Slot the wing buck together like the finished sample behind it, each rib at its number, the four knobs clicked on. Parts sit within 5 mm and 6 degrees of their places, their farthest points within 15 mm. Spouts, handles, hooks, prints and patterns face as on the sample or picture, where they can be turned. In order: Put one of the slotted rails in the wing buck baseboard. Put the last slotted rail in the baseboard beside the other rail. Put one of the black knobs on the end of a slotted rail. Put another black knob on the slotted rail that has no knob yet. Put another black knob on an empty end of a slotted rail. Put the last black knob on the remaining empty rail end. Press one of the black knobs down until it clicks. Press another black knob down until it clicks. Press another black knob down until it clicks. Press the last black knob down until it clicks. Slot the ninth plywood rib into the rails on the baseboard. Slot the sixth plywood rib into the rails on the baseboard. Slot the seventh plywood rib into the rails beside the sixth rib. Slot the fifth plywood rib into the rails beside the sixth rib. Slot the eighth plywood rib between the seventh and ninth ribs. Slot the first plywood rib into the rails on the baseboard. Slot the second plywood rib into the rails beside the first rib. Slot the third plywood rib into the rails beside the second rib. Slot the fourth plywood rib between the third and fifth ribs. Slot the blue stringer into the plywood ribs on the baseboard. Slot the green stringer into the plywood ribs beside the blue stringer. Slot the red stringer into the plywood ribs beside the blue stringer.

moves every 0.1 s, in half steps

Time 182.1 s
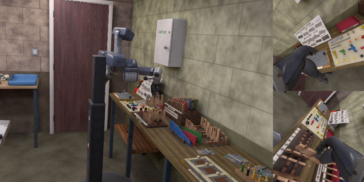C513 R546625769519598495475509596000t515540624i524555626m506555625r490542556l478542551e476572770 L460607903499600500417499444096t515512623i521394624m504394625r487393622l472396602e421615845

R469548514500484500500e473520492
R482550507502492501500e488518496 Le502502501
R492546501502496501500e494522498
R497544498e497524498
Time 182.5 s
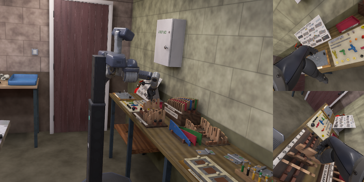C513 R541636771519598497467509594000t515540624i524555626m506555625r490542556l478542551e473577769 L460607903499600500417499444096t515512623i521394624m504394625r487393622l472396602e421615846

R498544499e501518498
R500542497
R498536496
R500526497
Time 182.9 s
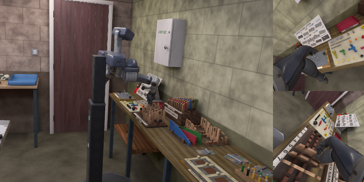C513 R541645771519598497467509594000t515540624i524555626m506555625r490542556l478542551e473581769 L460607903499600500417499444096t515512623i521394624m504394625r487393622l472396602e421615845

R498514499
hold
hold
hold
hold
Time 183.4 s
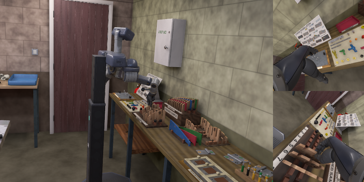C513 R541647771519598497467509594000t515540624i524555626m506555625r490542556l478542551e473582769 L460607903499600500417499444096t515512623i521394624m504394625r487393622l472396602e421615845

R500500497502498501500
R500502497505496504500
R500502497505496504500
R500502497505496504500
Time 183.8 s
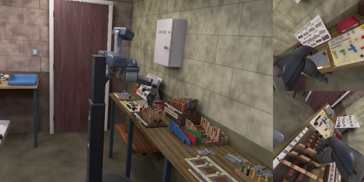C513 R541648772517599500464506593000t515540624i524555626m506555625r490542556l478542551e475583769 L460607903499600500417499444096t515512623i521394624m504394625r487393622l472396602e421615845

R500502497505496506500
R500502497505496506500
R500506497
R500510497503498502500
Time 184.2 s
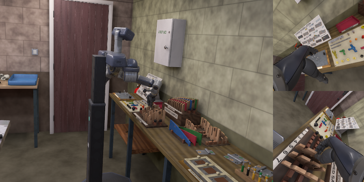C513 R541649772513599503462502592000t515540624i524555626m506555625r490542556l478542551e479583770 L460607903499600500417499444096t515512623i521394624m504394625r487393622l472396602e421615845

R500514497
R500516497
R498518496e500502500
R498518496
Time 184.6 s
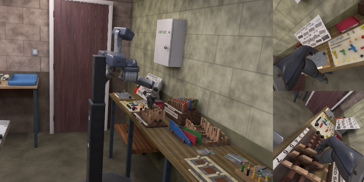C513 R541653772513599504462501592000t515540624i524555626m506555625r490542556l478542551e480585770 L460607903499600500417499444096t515512623i521394624m504394625r487393622l472396602e421615845

R500518497
R500518497
hold
hold
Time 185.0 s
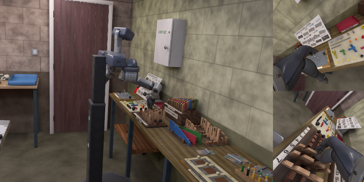C513 R541655772513599504462501592000t515540624i524555626m506554625r490542556l478542551e480586770 L460607903499600500417499444096t515512623i521394624m504394625r487393622l472396602e421615845

hold
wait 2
R497504498
R497506498m500493497r500501500
R500506497t501508497i499495498m500497498r500500501l500499501
